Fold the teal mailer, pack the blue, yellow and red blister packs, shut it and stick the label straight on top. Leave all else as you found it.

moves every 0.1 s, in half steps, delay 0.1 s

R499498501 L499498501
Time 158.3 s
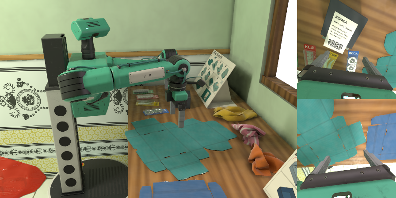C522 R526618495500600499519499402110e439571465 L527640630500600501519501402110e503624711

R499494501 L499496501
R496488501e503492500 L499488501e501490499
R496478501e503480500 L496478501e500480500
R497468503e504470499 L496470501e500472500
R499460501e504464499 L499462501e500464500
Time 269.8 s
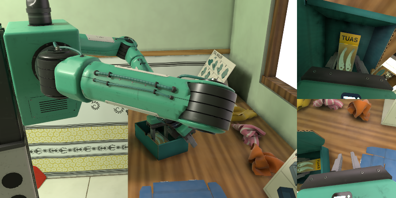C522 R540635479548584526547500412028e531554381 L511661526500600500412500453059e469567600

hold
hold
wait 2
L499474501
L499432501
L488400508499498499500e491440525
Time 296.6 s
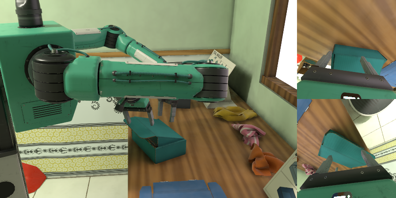C522 R491628507517596521405511528095e540555428 L520643545485597482550492414094e453554599

R498496521476428509500e496466531 L539500471490504536500
R498496521477430508505 L532500475493502528500
R498494518480440505500 L517500486497500514500
R498494513483452505500
R497496506490472504500 L497498503500500500500
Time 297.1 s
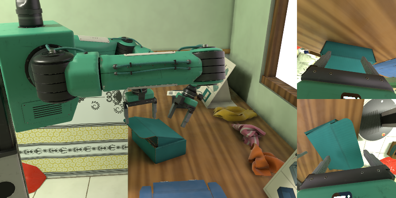C522 R491627513502600504407504463109e539547437 L530643538456587475549500413099e469564576

hold
R499500499
hold
hold
hold
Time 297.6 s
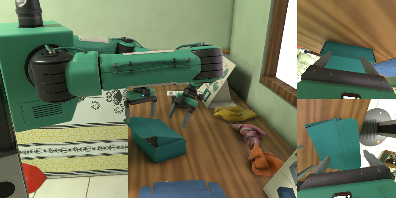C522 R491626513500600500412500452109e539547439 L530643538456586475549500413099e469564576

hold
hold
L496498501
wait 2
R497498500
hold
R497502497 L496504496
R498524489502500496500 L490526487e506512486
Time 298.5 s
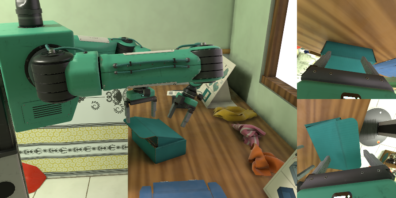C522 R491626513500600500412500452109e539547439 L530643538456587475549500413099e469564576

R495544480504500493500 L482548478500502500500
R496546484503500494500 L479542478
R499536493 L481524485
R499526499 L487508495
R499518501500500500494
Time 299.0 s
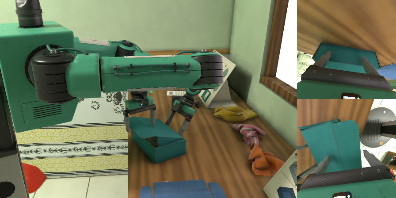C522 R491636511503600502412504452109e539552439 L527652534456586476548500412099e469568575

R508510506
R517508509502500496500
R520512509508502485500
R518514510513502476497e495498515
R524504513511500479500 L494500497500500500500
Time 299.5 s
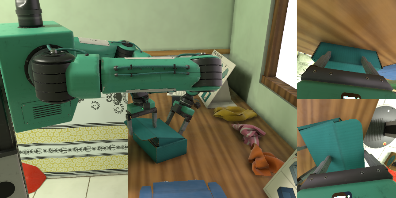C522 R493639512508600504413509452104e539554439 L526652534456587476548500412099e469568576

R531494518508500485485
R542496524511502479500
R550506527513502476494
R550518527505502490500
R543524523493502513497
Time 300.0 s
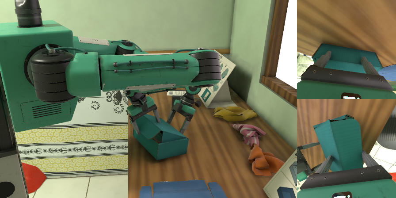C522 R500637516530594517418534455094e538551442 L528652536458588477548500412099e469567575

R525510512488500522500
R511506506486500526494
R501506501485500528500
R494508497486500526500e500508497
R493506496491500520500e499506501
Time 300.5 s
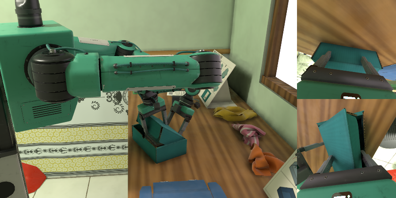C522 R507640520515598508414517453089e539552440 L526652534457587476548500412099e469568576

hold
hold
hold
R496506498497500506500
R494508497494500508500
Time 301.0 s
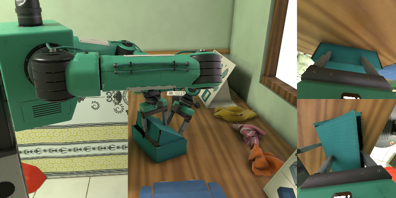C522 R506640519508600505413510452088e539551440 L526652534456587476548500412099e469568575

R494508497494500508500
R493510496495500510500
R487510493494500514500
R479514487490500518515
R478516488490500515500
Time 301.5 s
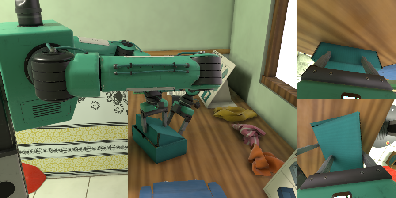C522 R505641519502600502412503452089e539553439 L526652534456587476548500412099e469568575

R482516490493500513517
R490514495494500514500
R492514497494500514500
R494512497495500510500
hold
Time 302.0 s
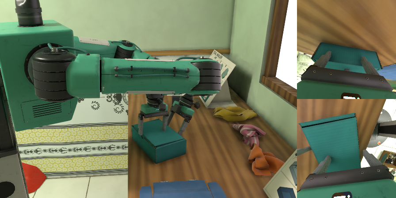C522 R503644517491600496413490452107e538557439 L526652534456587476548500412099e469568576

R494506497497500503500
hold
hold
R493474496 L507466504
R490444495 L514434509
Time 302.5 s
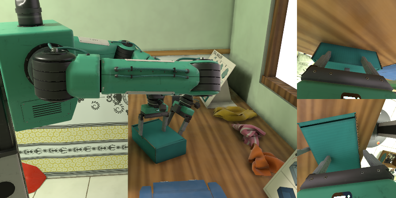C522 R503645517491599495413490452107e538557440 L526652534456587476548500412099e469568576

R492432497 L515424510
R493444498 L513438507
R496466498 L507464504
L501488501
L497498500
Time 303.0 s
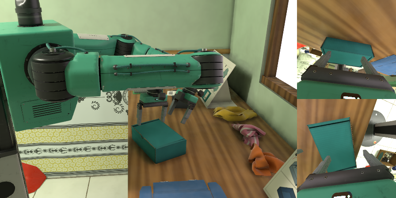C522 R501632516489599494413488452107e539550438 L530638536456587476548500412099e469561577

hold
hold
B501508497
B504521491
B507535484
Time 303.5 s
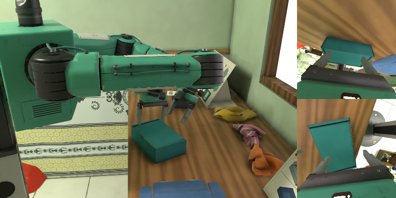C522 R501632517489599494413488452107e539550438 L530637536456587476548500412099e469560578

B510546480
B511554478
B512557476
B512556476
B511550478
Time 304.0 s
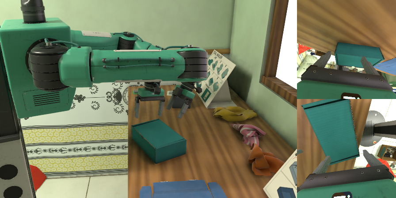C522 R498632534489599495410488459107e530550452 L528638552455587479541500409099e471561597

R500498497 B509541482
B506529487
B503515493
hold
hold
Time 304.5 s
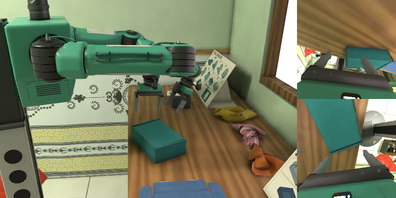C522 R497632547489599495407488464107e524550463 L528638563453587482536500407099e473560611

hold
hold
hold
hold
hold
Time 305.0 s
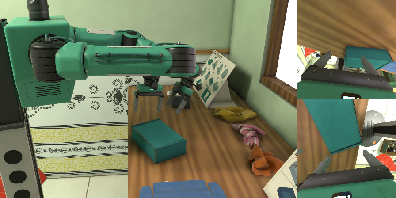C522 R497632547488599496407488464107e524550463 L528638562453587482536500407099e473561611

hold
hold
L496498545502514490495
L494500590505528479488
L495500617507538472500e467468573
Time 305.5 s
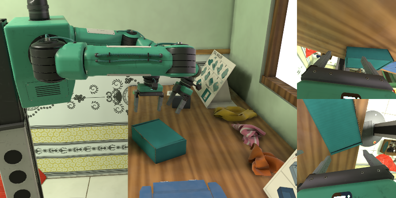C522 R497632546488599496407488464107e524550463 L528638565455588485532500405096e472560613

L495500626507546469491e460466577
L495498629507552463500e446462586
L495496623508556459491
L495494612510560458500
L493498600511560456492
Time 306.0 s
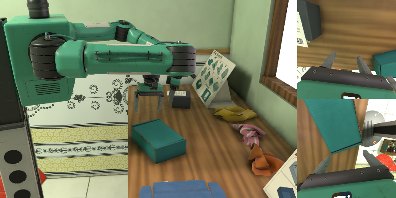C522 R497632547489599496407488464107e524549463 L527638599483598504488502401069e459550637

Re501502499 L495494588511560456500e420482575
L493494578510562458492e419488568
Re500510500 L492492568510562458500e415498564
L491490561508560456492e408500559
L490496553508560456500
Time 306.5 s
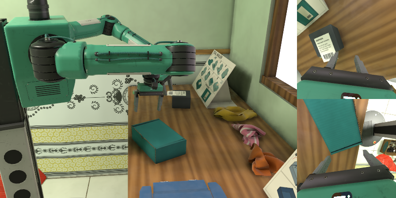C522 R497632547489599496407488464107e524550463 L526637622528596510441525424053e436545658

L491492549510560455495
L490492548510560458500
L490492542508558459500
L492494529507544469500e461496514
Re500500503 L495496515503526480500e490486504
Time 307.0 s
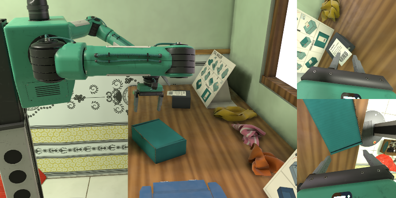C522 R497632547489599496407488464107e524551463 L524636636563577490425557466040e412548669

L497496508502518487500
L496496507503516489500e506480497
L497496508505516487500e490514504
L494498508503516489500e467554509
L493496510502518487500
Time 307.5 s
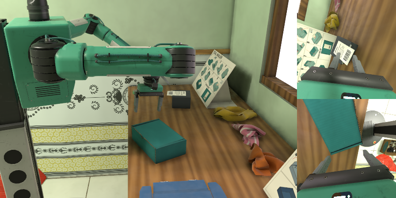C522 R497632547488599496407488464107e524551463 L523635640570568479429568483040e408546670

L493494513503522486500
L494492517505526482500
L492494518505528479500
L491494520505528479500
L492492524505534476500
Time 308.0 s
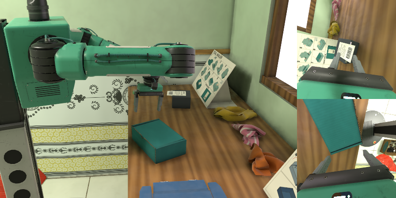C522 R497632547489599496407488464107e524551463 L522635644573558465438578499040e395567672

L492490532507544469500
L489490535508546465500e508578473
L492490527507536472500e514578468
L497492514505524482500e517582462
L498494510505516487500e520590454
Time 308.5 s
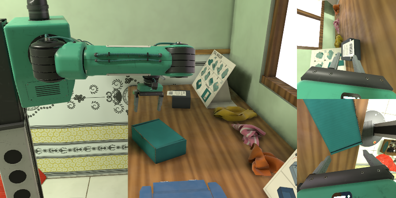C522 R497632547489599496407488464107e524551463 L520633653569542442463590521040e393586666

L498492510503514489500e530600439
L493498513500510492500e533588439
L493502507e524548464
L499498501
hold
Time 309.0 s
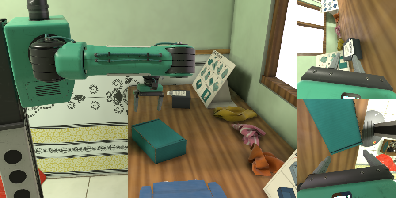C522 R497632547488599496407488464107e524551463 L519634656566537434473593526040e397606654

hold
hold
hold
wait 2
L500494494
hold
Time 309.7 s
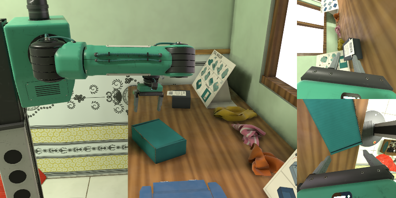C522 R497632547489599495407488464107e524551463 L519633656566537435474593526040e397606654

hold
L500498497
hold
R499498496500498500490 L499500496
R505492485501480499500 L503516486497488497500
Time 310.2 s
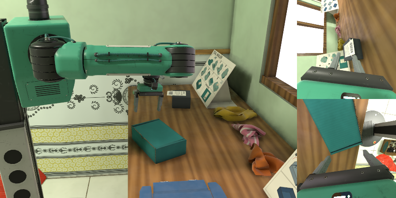C522 R497632547489599495407488464105e524551463 L519633655566537435474593526040e397606654

R512484472504458499487 L511536473496472493496
R518476461507440499500 L520546462496466493500
R520474457507432499487 L528544460496470493496
R521474455506430497500 L536536463496482496500
R523476454506428497487e497476462 L538524473499492499482
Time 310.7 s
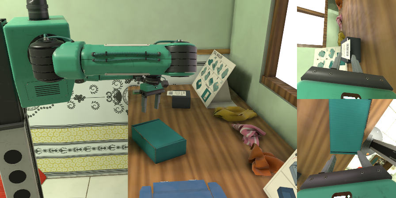C522 R501627538492600495434491425071e524547455 L524643647581531450473595516032e391615647

R524474455506428497500 L524508485e526504492
R521474455504428499487 L507500493500500500486
R518474455506428497500 L499492499
R520476457506428497487 L496496498
R521474458506430497500 L496498498
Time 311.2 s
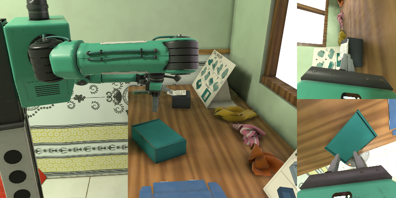C522 R507621527498600497495497400034e523541442 L529644645582530451474595515000e395618644

R520474460504432499492 L496494498
R517478465504442499500 L492476500
R512482472504454499500 L486452502
R505490482501472499500 L474440511
L467442517e469472529
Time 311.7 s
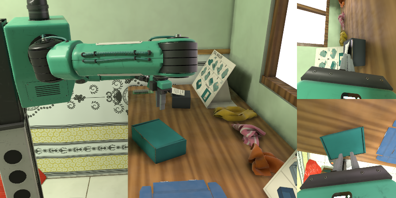C522 R511615518500600500547500412024e519539429 L527638646582531451474595515000e393616647

R499498499 L467452520e472474526
R500498500500500500500 L471462516
L483478508
hold
L499496496
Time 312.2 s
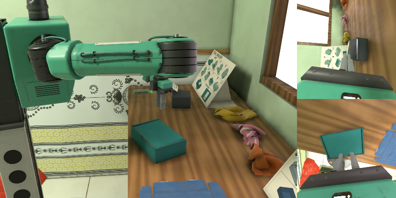C522 R511615518500600500549500413024e519539428 L521629650582531451473595515000e385610652

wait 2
L499498499
hold
Le504492507
L500496497e502474520
Le499460528
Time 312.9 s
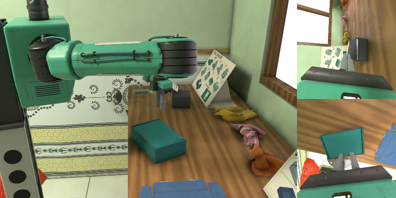C522 R512615518500600500548500413024e519539428 L521629650582531451473595515000e385609653

Le501456530
Le503458527
L497498497e504460524
L494500467501496499500e491486508
L489502428500490497500e476514492
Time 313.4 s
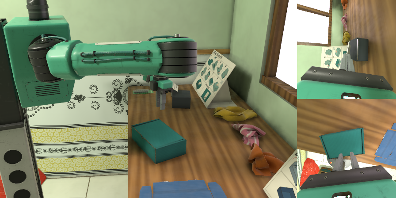C522 R512615518500600500548500412024e519539428 L521629650582531451473595515000e384598661

L483504398500486497500
L479500385500484497500e480482511
L482498405500488497500e495468518
L488498443500494497500e504472516
L493498466500496497500
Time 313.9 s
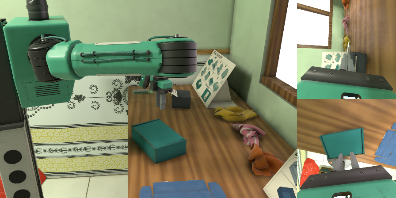C522 R511615518500600500548500412024e519539428 L517630626587529461474596512000e378595662

L494496467499496499500
L492496469
L493494466499498499500
L493496466499496499500e544428527
L491496470501496499500
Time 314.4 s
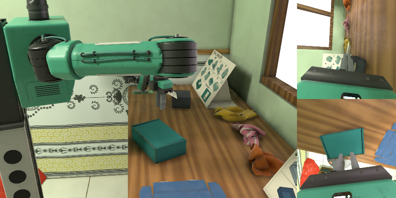C522 R512615518500600500548500412024e519539428 L515630617589527464475596510000e382585667

L486496450501494499500
L474496412499488499500
L469492386499484499500e568486496
L467494377500484497500e587496487
L468492379500484497500e605504475
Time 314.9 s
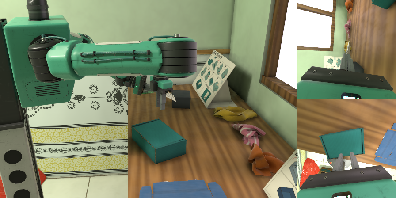C522 R511615518500600500548500412024e519539428 L510628600593526472475597508000e396573670

L471490379500484497500e614516464
L474492379500484497500e610544448
L475494378499484496500e603568431
L478496378497484497500e603576414
L482498376497484497500e613564396
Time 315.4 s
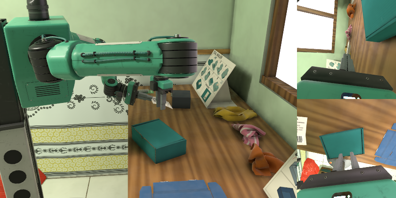C522 R512615518500600500548500412024e519539428 L502627567596523486477597505000e424582658

L488502377499484496500e605566381
L494504377499484496500
L498508378499486499500
L502512380500486497500e559558362
L505512391500488497500e551540370
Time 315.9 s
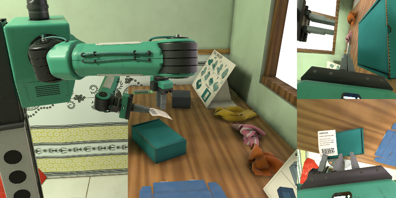C522 R512615517500600500548500412024e519539428 L499628534598521499479598500000e447602626

L506512407499490499500e533528392
L503508439e516518430
L499502476
L499498499500500500500
R497498503 L498498504
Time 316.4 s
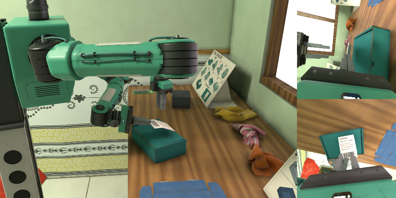C522 R512615517500600500548500413024e519539428 L501631513598519507481598499000e455609601

hold
hold
hold
hold
hold
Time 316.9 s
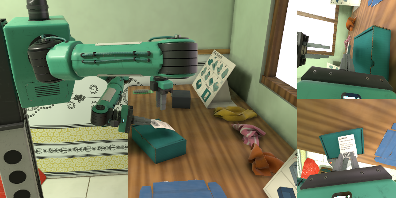C522 R512615517500600500548500412024e519539428 L501631514598519507481598499000e455609601

L496500504
L497502506
hold
L497498503
hold
hold
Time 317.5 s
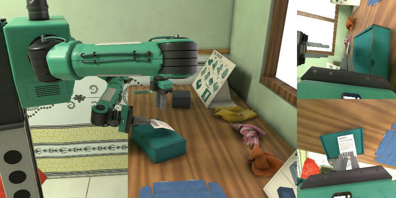C522 R512615517500600500548500413024e519539428 L501631514598519507481598499000e455609602

R508524506 L497510503
R517552512e508522520 L496524504
R522568515 L496532504
R525572515 L496534504
R524574513 L493538501
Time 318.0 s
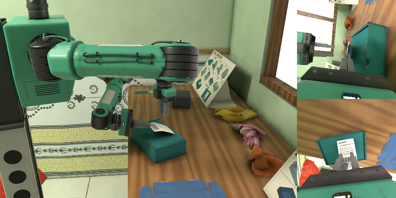C522 R516627520500600500548500412024e520543431 L500637515598519507481598499000e453610602

R524570513 L492534500
R514558509 L492528497
R503544503 L493520498
R499532501 L494510500
R496524501
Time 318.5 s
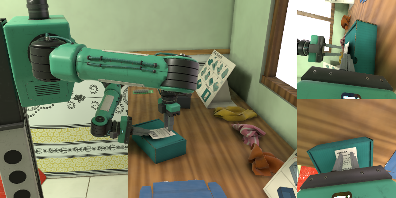C522 R520643522500600500548500412024e521553436 L499645515598519507481598499000e451614601

R497520500
R499516501
R500510500
hold
hold
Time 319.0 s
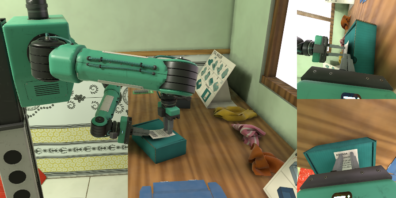C522 R520646522500600501549501413024e521556436 L499645515598519506481598498000e450614601

L497496500501498501511
R500506500 L494492500
L472490496e504504499
Re501498507 L445484494500500500506e499510496
L425476485e493514490
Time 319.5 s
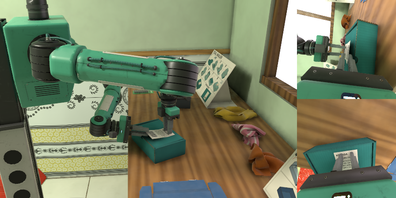C522 R520646522500600500548500412023e521556437 L496643514598519507481598498017e451614601

R500504500 L430468484500500500508e492512483
R497496500 L434464480e499510476
R492488497 L438462478501500499505e512500466
R467486482 L450468482e519492465
R444490470 L461476485499500499500e514492474
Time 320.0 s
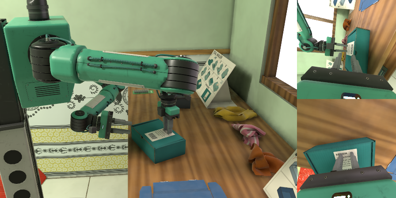C522 R519645521500600500548500412024e522554437 L478635510598519507481598499030e451617595

R453506476 L476486492e505496487
R478516491
R494514500
hold
R499494501
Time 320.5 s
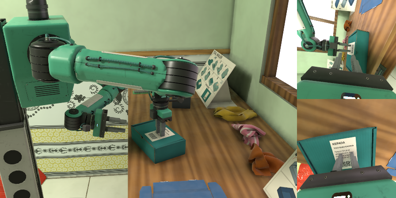C522 R511646517500600500548500412024e521555433 L475633508598519507481598498030e452616591

R492486497
R466484485
R446492471
R455506476 L497498500
R479516489
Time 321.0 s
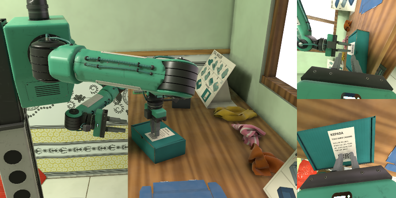C522 R504645513500600501548501413024e520554430 L475633508598519507481598498030e452616591

R494514500
R500498503499500499508
R505458506
R512416510500500500530
R528396518
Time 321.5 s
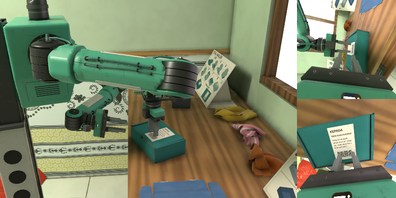C522 R504641513501600500548500412042e520554429 L475633508598519507481598498030e452616591

R540396525500500500527e501440504
R542410527
R532430522
R517462512
hold
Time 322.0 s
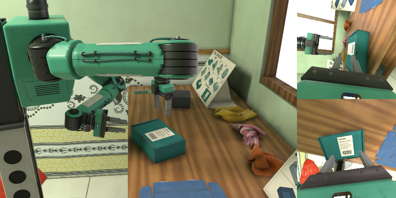C522 R514618518501600500548500412080e520540429 L475633508598519507481598498030e452615591

hold
hold
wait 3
R497498503
hold
R497498503
